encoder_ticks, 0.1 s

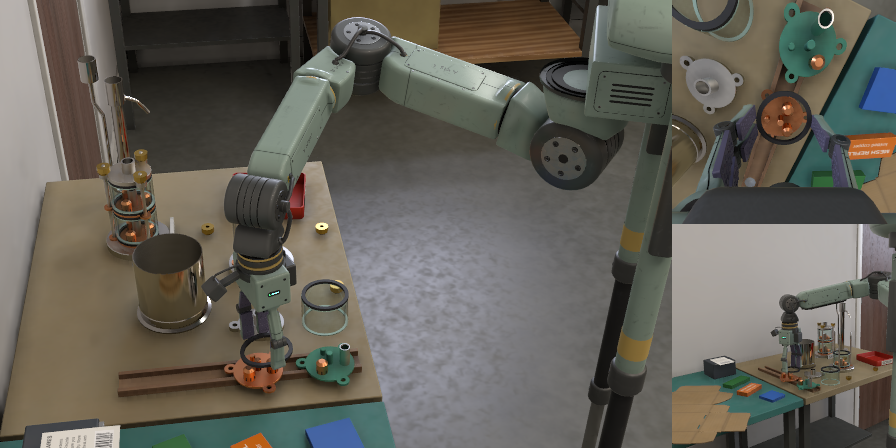R joints 18 101 -97 106 -81 80 45, 629 274 69, -1 0 -100, -66 75 1, 70. Torso joints 579. Base. Camera 268 1300 1026, 20 -80 -57, -97 -24 0
2256,3197,941,3254,1130,2960,2560,70,579,0,0,2048

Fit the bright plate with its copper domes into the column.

2241,3181,919,3224,1109,2945,2558,70,579,0,0,2048
